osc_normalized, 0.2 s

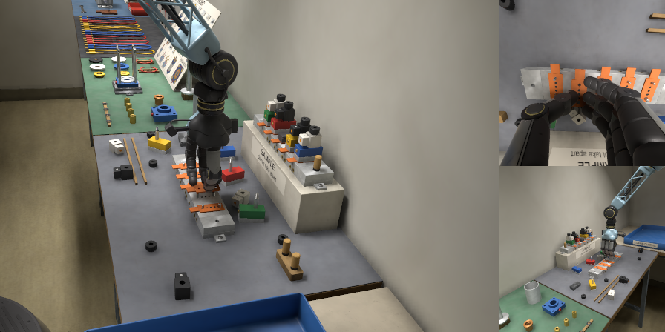R 585 -387 77, 0 0 -100, 39 92 0, 7, tips 0 -18 176, 30 12 178, 0 12 178, -30 11 178. Camera -73 -1199 681, 62 63 -47, 74 -66 9

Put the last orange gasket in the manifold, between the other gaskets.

[-0.007, 0.002, -0.015, -0.012, 0.009, 0.014, 1.00, 0.000, 0.000, 0.000, 0.000, 0.000, 0.000, 0.000, 0.000, 0.000, 0.000, 0.000, 0.000]
